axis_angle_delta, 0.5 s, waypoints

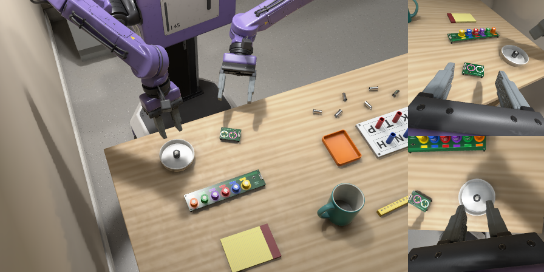R 495 -243 118, 35 2 -94, 6 -100 0, 36. L 461 -26 88, 74 -54 -41, -59 -81 0, 74. Camera 1129 -445 1096, -49 23 -84, 45 89 -2

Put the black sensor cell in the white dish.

done
